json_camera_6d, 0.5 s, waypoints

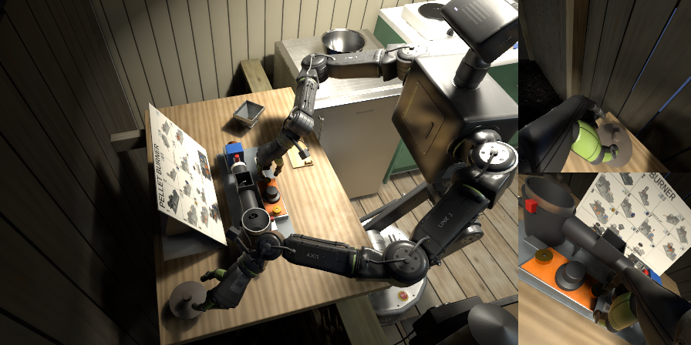R 35 7 1188, 3 63 77, -97 20 -13, 17, tips 15 24 124, 15 69 126, 7 43 74, -10 40 66, -22 39 59. L -147 300 870, -74 29 60, 20 -76 61, 35, tips 15 -12 124, 15 -81 125, 6 -44 74, -10 -40 66, -21 -39 60. Base. Camera 970, 0 -64 -77
{"right": {"position": [0.035, 0.007, 1.188], "rotation": [0.235, 0.746, -0.623, -0.971, 0.201, -0.126], "gripper": 0.017, "thumb": [0.015, 0.024, 0.124], "index": [0.015, 0.069, 0.126], "middle": [0.007, 0.043, 0.074], "ring": [-0.010, 0.040, 0.066], "little": [-0.022, 0.039, 0.059]}, "left": {"position": [-0.147, 0.300, 0.870], "rotation": [-0.639, -0.576, -0.510, 0.201, -0.765, 0.612], "gripper": 0.035, "thumb": [0.015, -0.012, 0.124], "index": [0.015, -0.081, 0.125], "middle": [0.006, -0.044, 0.074], "ring": [-0.010, -0.040, 0.066], "little": [-0.021, -0.039, 0.060]}, "base": [0.000, 0.000, 0.000]}

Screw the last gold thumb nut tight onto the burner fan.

{"right": {"position": [0.013, 0.037, 1.162], "rotation": [0.235, 0.745, -0.625, -0.971, 0.200, -0.127], "gripper": 0.017, "thumb": [0.015, 0.025, 0.125], "index": [0.015, 0.069, 0.126], "middle": [0.007, 0.043, 0.074], "ring": [-0.010, 0.040, 0.066], "little": [-0.021, 0.039, 0.059]}, "left": {"position": [-0.146, 0.298, 0.870], "rotation": [-0.639, -0.577, -0.509, 0.201, -0.764, 0.614], "gripper": 0.035, "thumb": [0.015, -0.012, 0.124], "index": [0.015, -0.081, 0.125], "middle": [0.007, -0.043, 0.073], "ring": [-0.010, -0.041, 0.066], "little": [-0.021, -0.039, 0.060]}, "base": [0.000, 0.000, -0.002]}
